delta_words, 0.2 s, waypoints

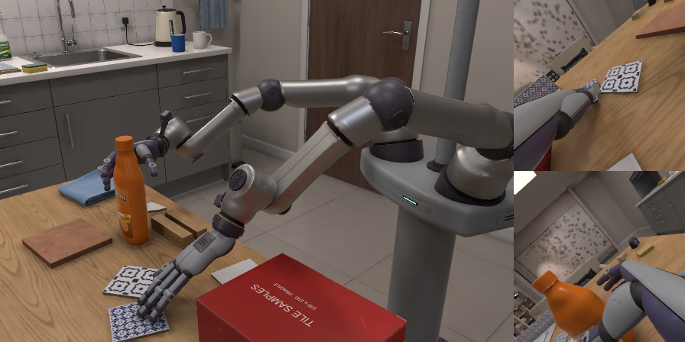R -313 447 1070, 18 22 -96, -98 0 -19, 97, tips 17 -7 137, 28 106 138, 6 106 138, -17 107 134. L -124 597 787, -1 100 0, 83 1 56, 34, tips 61 -114 82, 33 -158 106, 6 -171 110, -22 -160 106. Camera 589, 0 38 92, 100 1 0

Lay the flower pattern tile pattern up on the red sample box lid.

R right 7 up 4 away 37 tipaway 1 cw 2 tipright 1 open 3t500501500i500503500m500504500r499502499 L right 0 tipaway 0t500500500i500500500m500501501r500500500
